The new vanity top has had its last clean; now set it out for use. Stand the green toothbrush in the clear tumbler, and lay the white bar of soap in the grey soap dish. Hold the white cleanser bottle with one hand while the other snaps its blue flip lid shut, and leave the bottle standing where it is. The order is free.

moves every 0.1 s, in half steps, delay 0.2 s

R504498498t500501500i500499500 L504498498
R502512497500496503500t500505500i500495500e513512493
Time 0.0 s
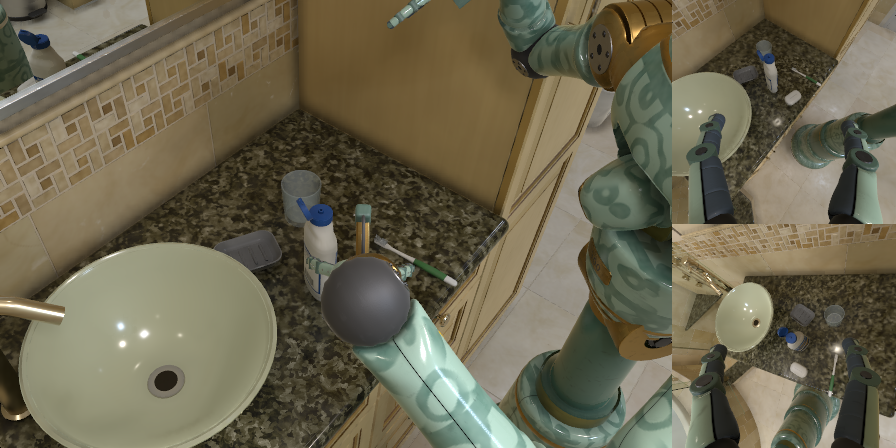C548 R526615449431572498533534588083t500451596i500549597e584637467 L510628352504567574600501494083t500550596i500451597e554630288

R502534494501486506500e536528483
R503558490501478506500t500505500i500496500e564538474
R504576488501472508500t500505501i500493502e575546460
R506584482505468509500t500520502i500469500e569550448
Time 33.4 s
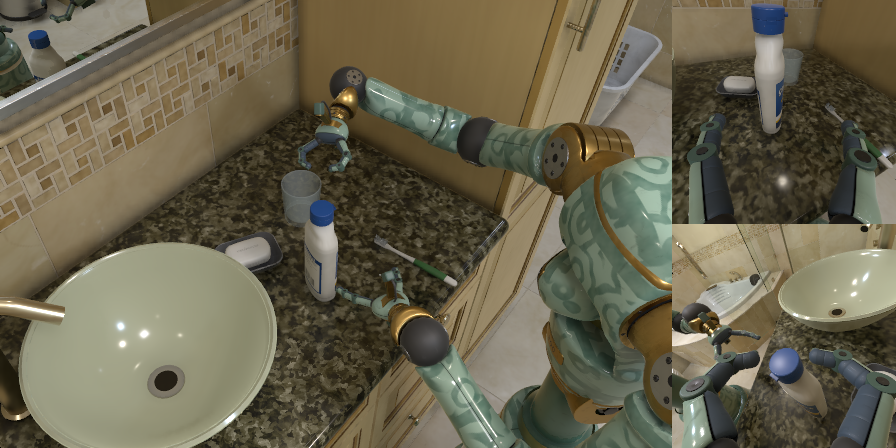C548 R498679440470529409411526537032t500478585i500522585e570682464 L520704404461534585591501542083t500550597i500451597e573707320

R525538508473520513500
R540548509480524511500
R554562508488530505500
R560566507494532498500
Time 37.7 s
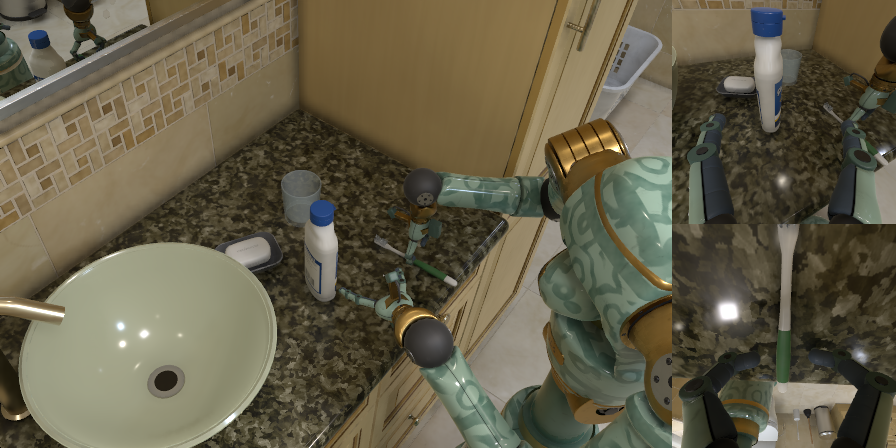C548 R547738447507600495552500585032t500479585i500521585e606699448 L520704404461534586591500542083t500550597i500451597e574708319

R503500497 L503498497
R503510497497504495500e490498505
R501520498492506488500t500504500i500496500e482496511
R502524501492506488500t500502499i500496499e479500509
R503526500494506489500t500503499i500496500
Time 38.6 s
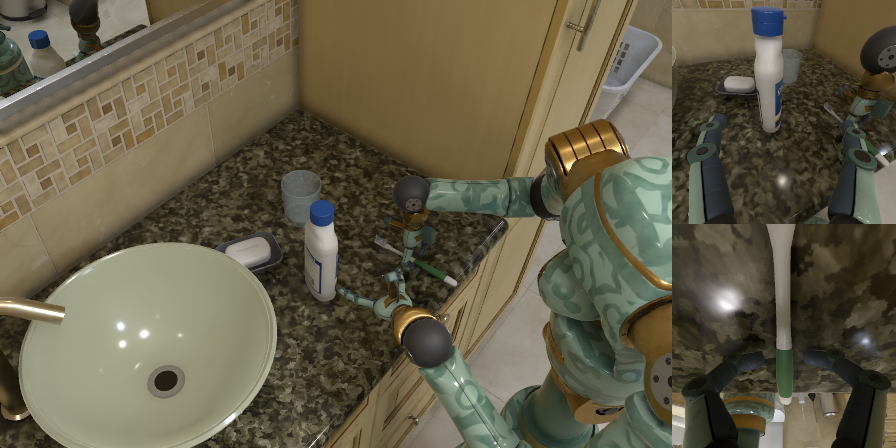C548 R547745447517598488556500583024t500482584i500517584e603699449 L520704404461534586591500542083t500550597i500451597e574708319

R503502500t500503501i500496501
Rt500504502i500497502
Rt500504501
Rt500503501i500496501
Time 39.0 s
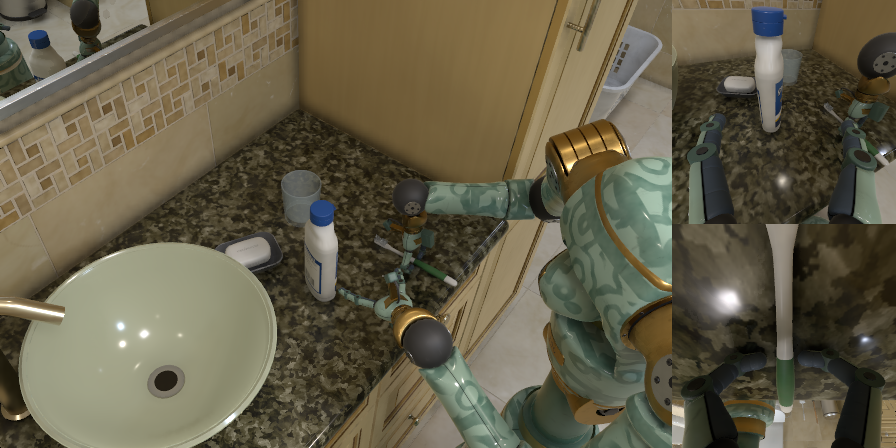C548 R547747447517598488556501583019t500484583i500514584e602700449 L520704404461534586591500542083t500550597i500451597e574707319

Rt500503501i500496501
Rt500498501i500496501
Ri500496501
Ri500496501
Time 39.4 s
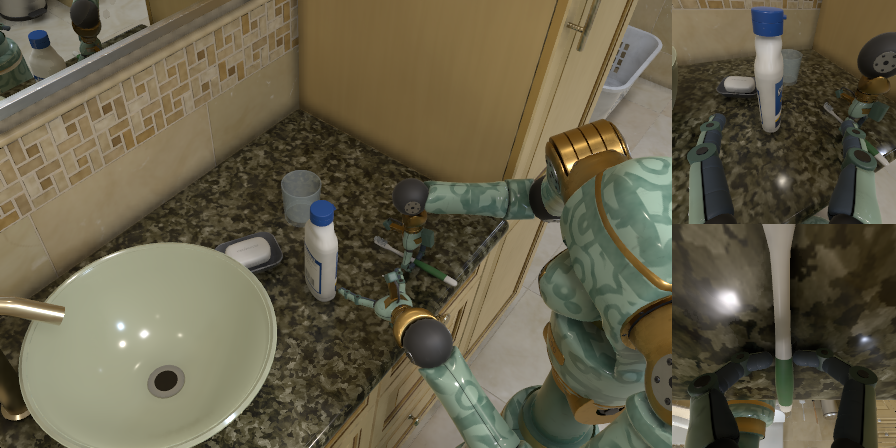C548 R547746447517598488556500583012t500487584i500511584e602700449 L520704404461534586591500542083t500550597i500451597e574707319

Ri500496501
Ri500498501
Rt500504499i500496498
Rt500508497i500491494
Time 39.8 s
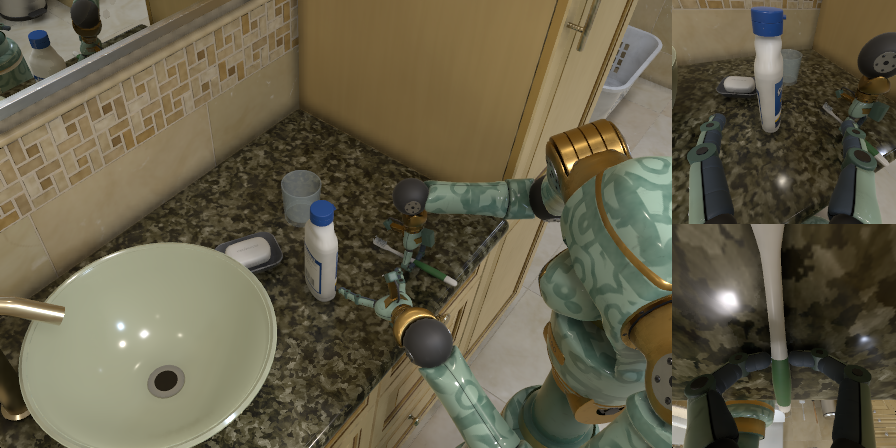C548 R547746447517598488556500583011t500486583i500508584e602700449 L520704404461534586591500542083t500550597i500451597e574707319

Rt500510495i500487491
Rt500509496i500488493
R503492497i500487493
R503476497e499492513
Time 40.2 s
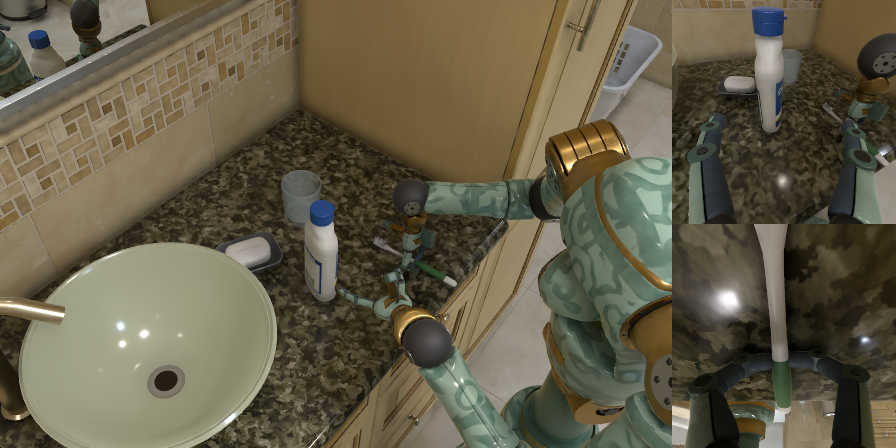C548 R547747447517598488556500583007t500489582i500507582e602700449 L520704404461534586591500542083t500550597i500451597e574707319

R501464498t500505498i500491495e499482526
R503462500t500503500i500494497e498476530
R503472500t500503499e497480524
R501486498i500494496e498490511
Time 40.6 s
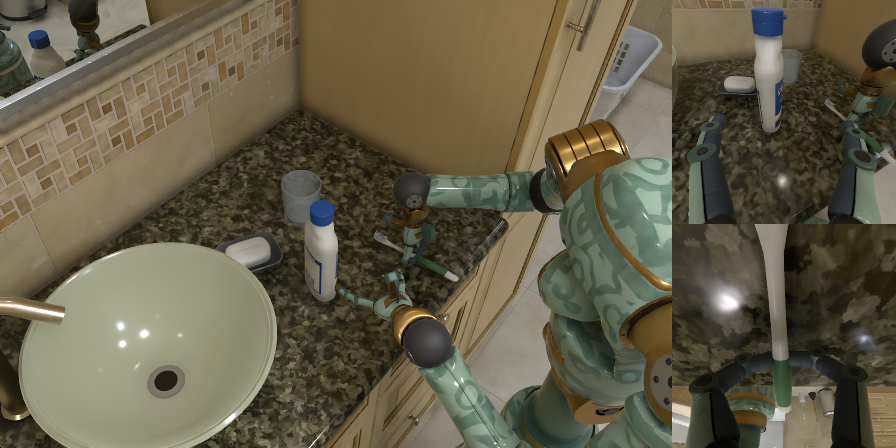C548 R547742447517598488556500583007t500489583i500507584e603698451 L520704404461534586591500542083t500550597i500451597e574708319

hold
hold
hold
R483492501505502507500
R462484504511502515500
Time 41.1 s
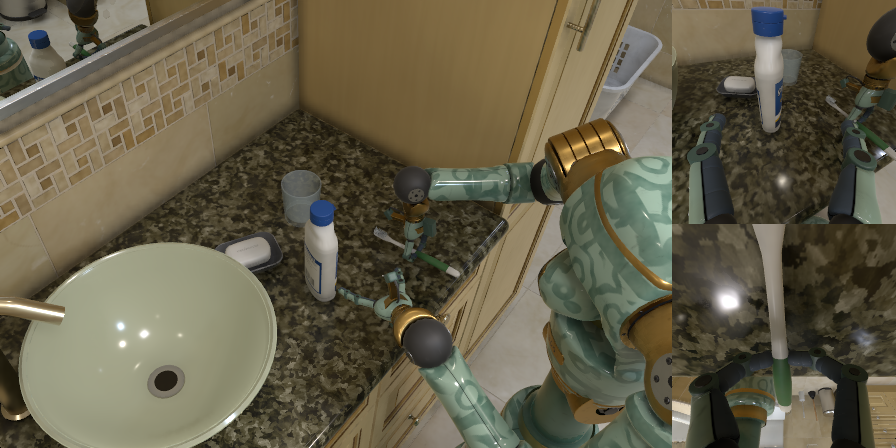C548 R547739447517598488556500583008t500488584i500507584e603695454 L520704404461534586591500542083t500550597i500451597e574707319

R447478507516504522500
R435474510517504526500
R430466516519504527500
R431458522520504528500
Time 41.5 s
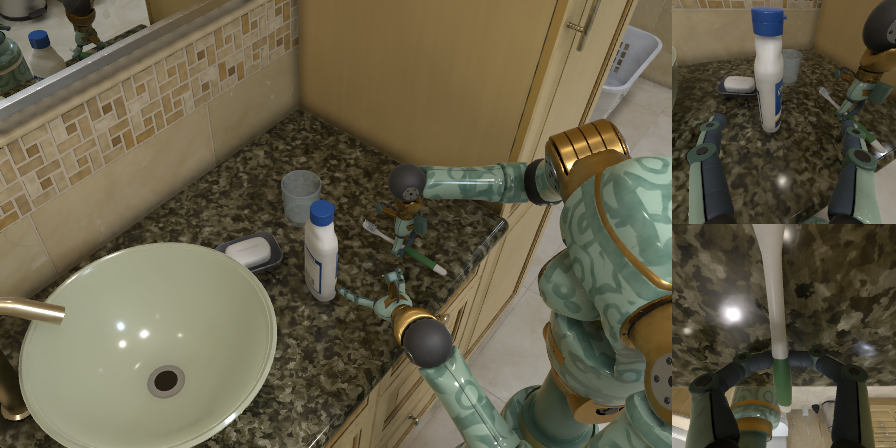C548 R539736448507600495558500581008t500488584i500507584e599696455 L520704404461534586591500542083t500550597i500451597e574707319

R432454526520502528500
R434452530520502528500
R436450534520502528500e464486514
R437446536522502527500e464482517
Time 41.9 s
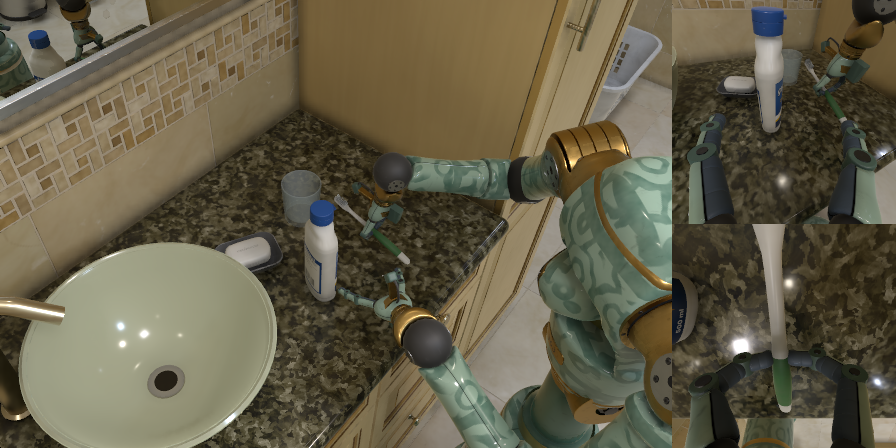C548 R522728454486598510560500580008t500488584i500507584e591696456 L520704404461534586591500542083t500550597i500451597e574707319

R439446537522502527500
R442446539522502527500
R446446541522502527500
R446448541523502528500
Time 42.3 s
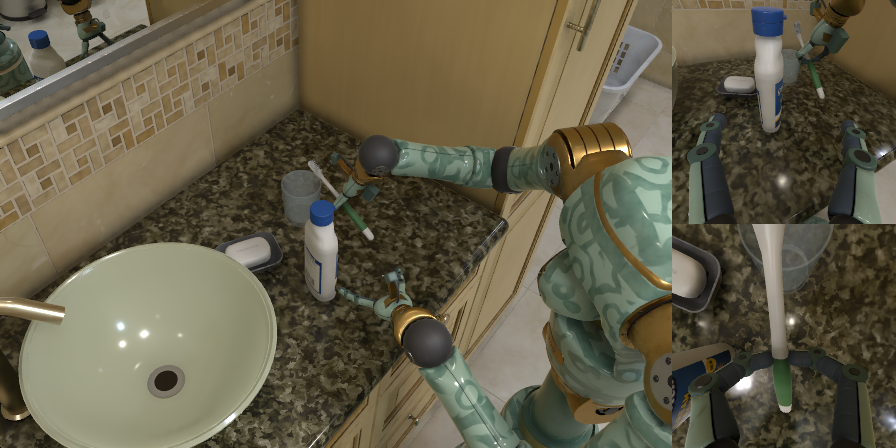C548 R507717462466590526561500579008t500488584i500507584e583692459 L520704404461534586591500542083t500550597i500451597e574707319

R448450542523502528500
R452452540522500527500
R457458540522500527500e481488507
R460464540523502525500e483490504
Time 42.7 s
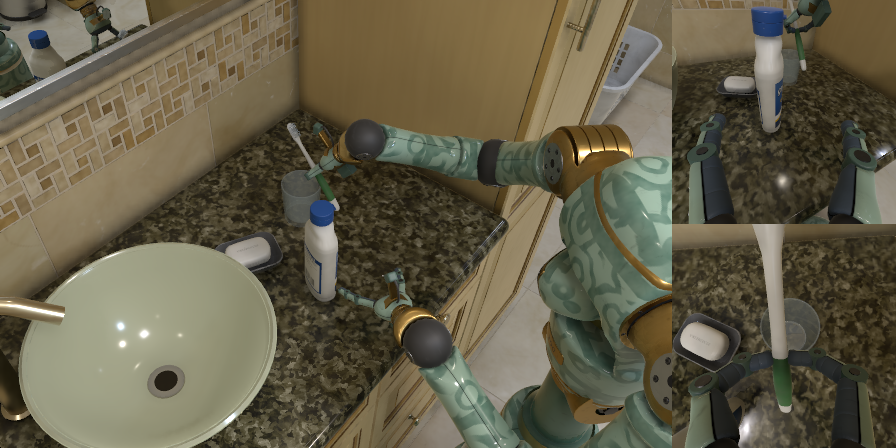C548 R494705472449576541562500578008t500488584i500507584e577690460 L520704404461534586591500542083t500550597i500451597e574707319

R464474535523502525500
R471484530522500524500
R479490521517500520500
R487494515514502515500
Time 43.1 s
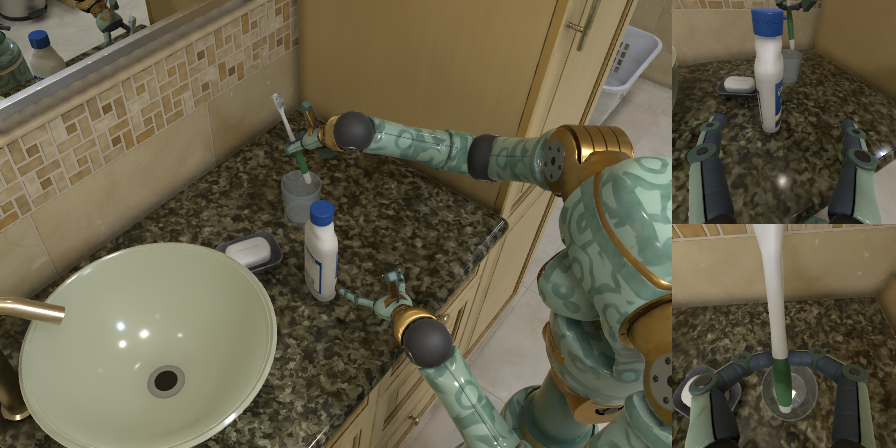C548 R484697482436556553563499577008t500488584i500507584e573688460 L520704404461534586591500542083t500550597i500451597e574707319

R495496506
hold
hold
hold
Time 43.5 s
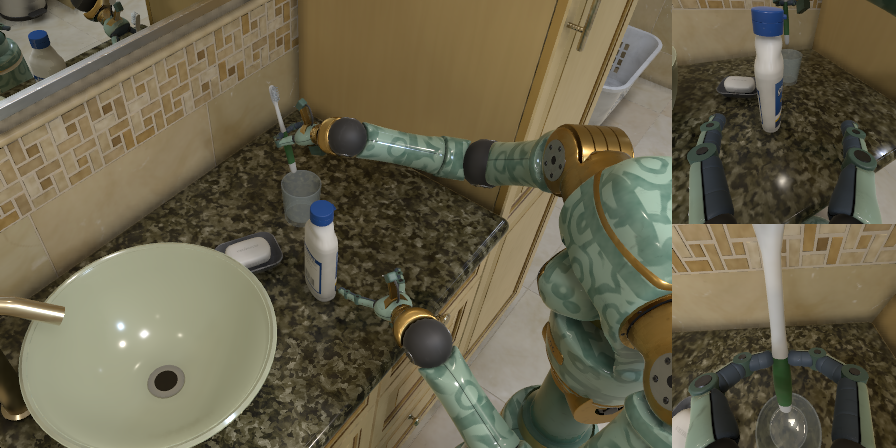C548 R480696486431543558564498577008t500488584i500507584e572689459 L520704404461534586591500542083t500550597i500451597e574708319

R508518494
R514540491t500504497i500495497
R515550489e516518488
R515554489e516518488
R515554489e514520483
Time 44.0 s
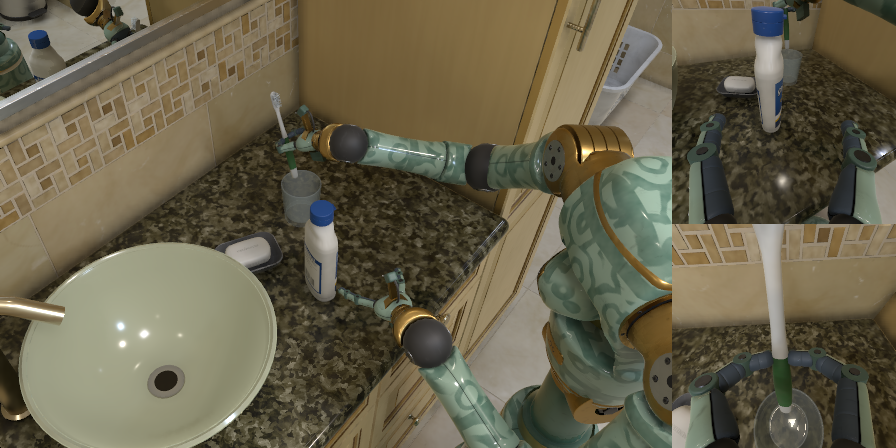C548 R481701485431543558564498577008t500488584i500507584e574691457 L520704404461534586591500542083t500550597i500451597e574708319

R515552489e513518482
R514542491
R512532492
R509528492
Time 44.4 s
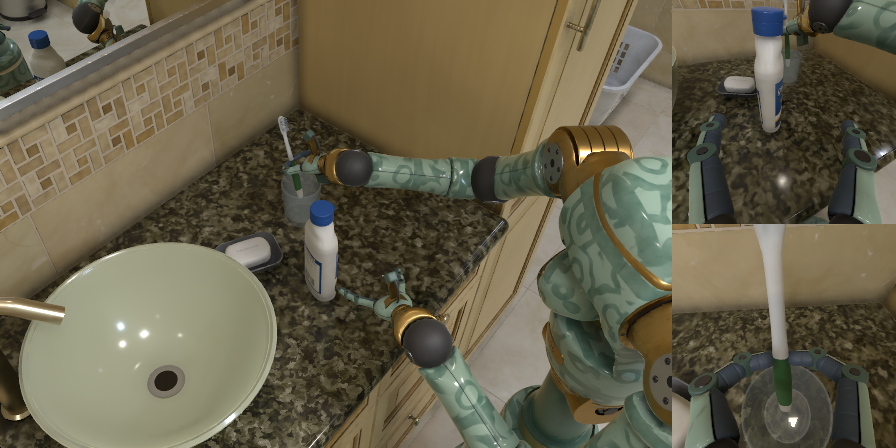C548 R484713483431543558564498577008t500488584i500507584e577696454 L520704404461534586591500542083t500550597i500451597e574708319

R508524494
R507514495
hold
hold
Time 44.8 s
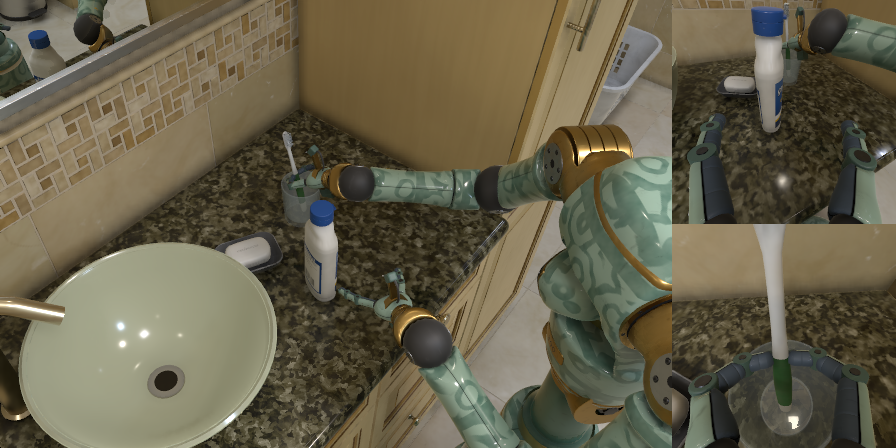C548 R486720481431543558564498577008t500488584i500507584e579698451 L520704404461534586591500542083t500550597i500451597e574708319

hold
Rt500502499i500497499
Rt500500501i500499500
Rt500498500i500502500
Rt500496500i500504500
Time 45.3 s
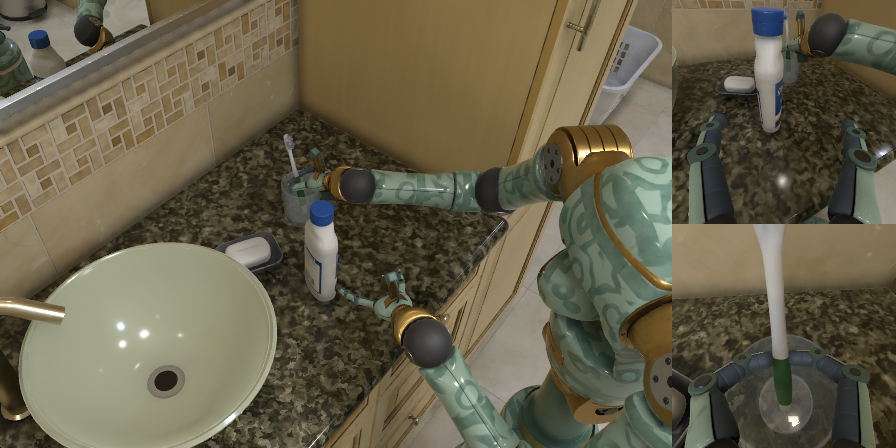C548 R486721481431543558564498577008t500488584i500507584e579698451 L520704404461534586591500542083t500550597i500451597e574708319

Rt500491500i500512500
Ri500511500
Rt500496500i500508500
hold
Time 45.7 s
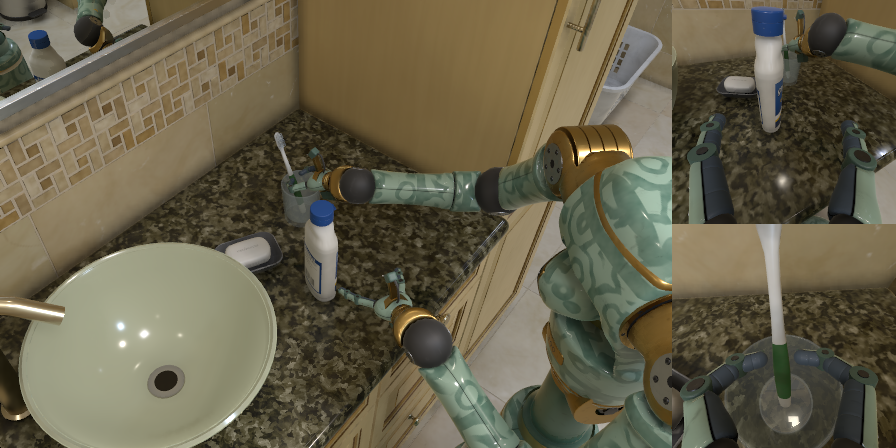C548 R486721481431543558564498577021t500482584i500514585e579698451 L520704404461534586591500542083t500550597i500451597e574708319

Rt500501500i500501500
hold
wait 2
R516486485
R532474472
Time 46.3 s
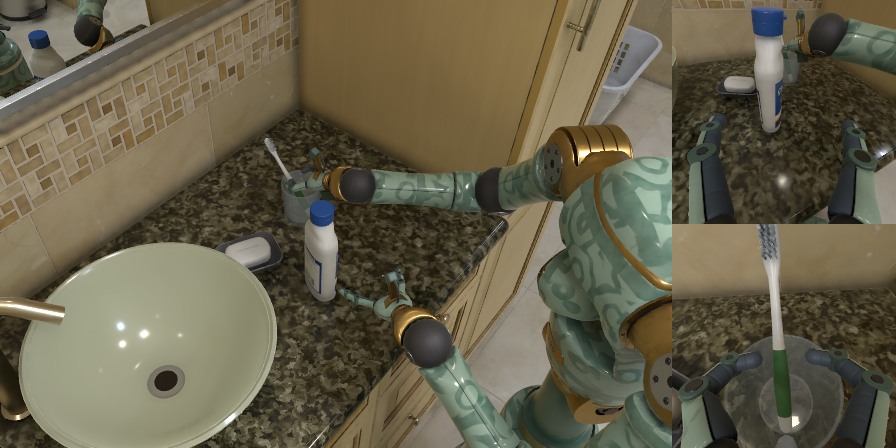C548 R486721481431543558564498577028t500480584i500519585e579698451 L520704404461534586591500542083t500550597i500451597e574708319

R540470469
R541468465t500494500i500506500
R544464461t500487504i500517508e537498506
R548458460t500481510i500528512
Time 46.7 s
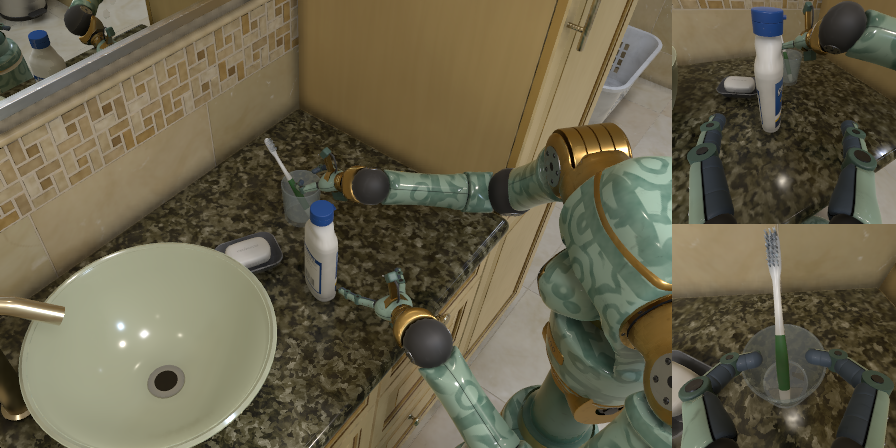C548 R493716476431543558564498577028t500480584i500519585e584699451 L520704404461534586591500542083t500550597i500451597e574708319

R552452458502500501500t500476511i500522510
R554450457i500514504
R546456463
R532468472i500502500e516496503
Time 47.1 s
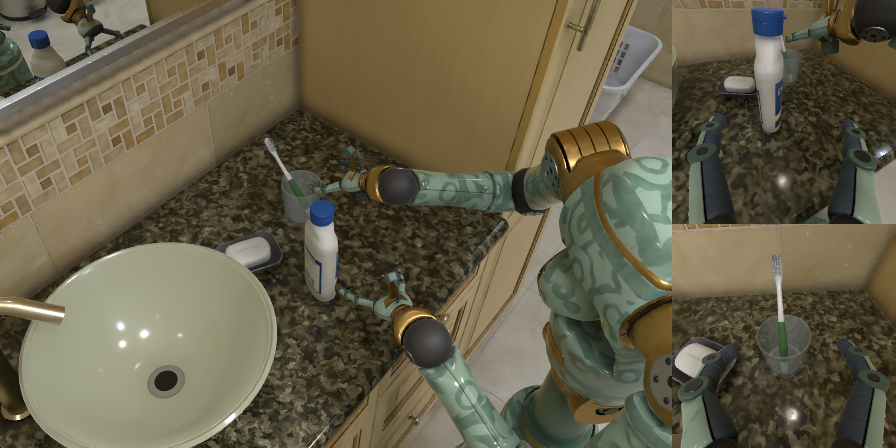C548 R503706467431543559564498577080t500456596i500546596e593699452 L520704404461534586591500542083t500550597i500451597e574708319

R516482485
hold
hold
hold
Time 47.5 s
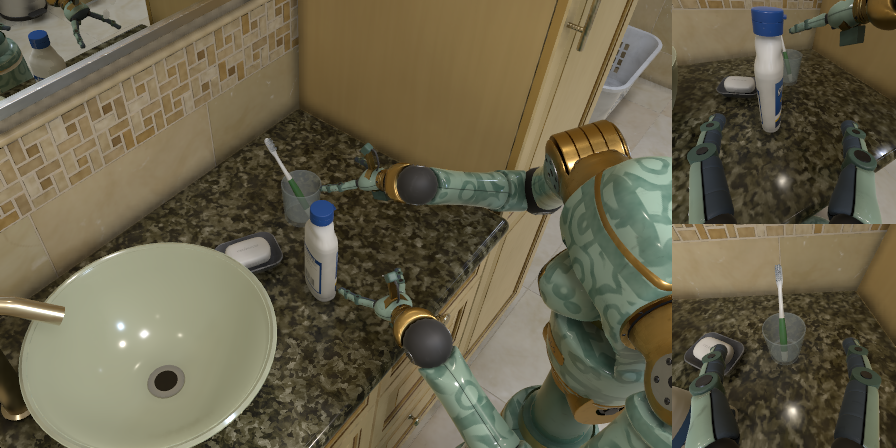C548 R509701462431543559564498577083t500451597i500549597e598698452 L520704404461534586591500542083t500550597i500451597e574708319

hold
hold
hold
hold
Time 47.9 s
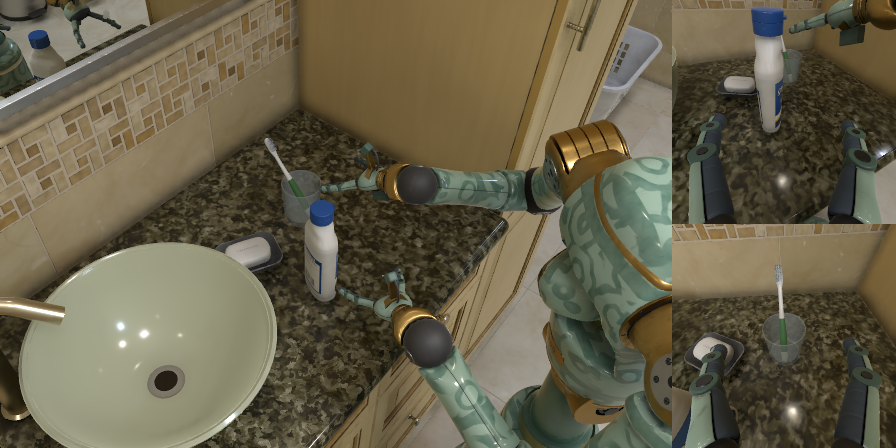C548 R509701462431543559564498577083t500451597i500549597e598698452 L520704404461534586591500542083t500550597i500451597e574708319

hold
hold
hold
hold
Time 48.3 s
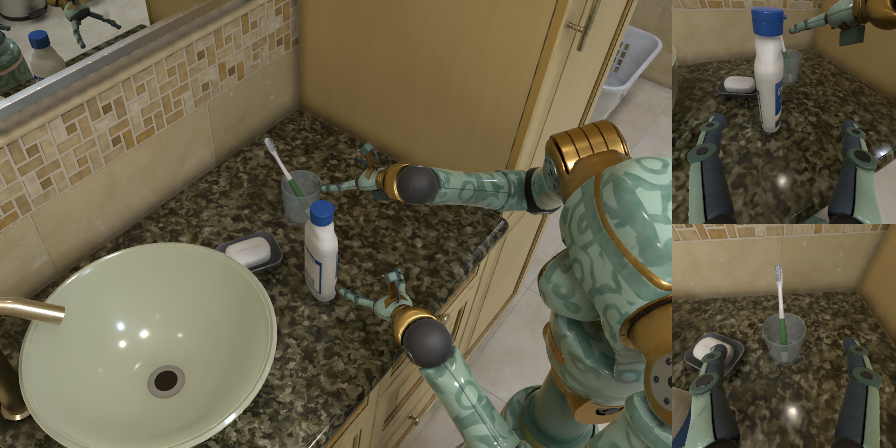C548 R509701462431543559564498577083t500451597i500549597e598698452 L520704404461534586591500542083t500550597i500451597e574708319

done
